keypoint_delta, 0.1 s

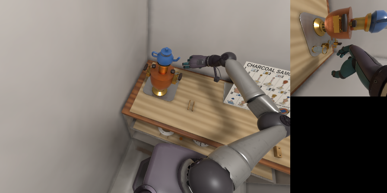R 299 653 630, -3 74 67, -100 1 -5, 60, tips 15 9 124, 24 84 126, 6 84 125, -10 40 66, -21 39 59. Base. Camera 856, 0 86 51, 100 0 0

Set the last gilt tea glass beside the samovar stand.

R523479497495501499504501499t500499500i500500500m500500500r500500500l500500500 B500500500
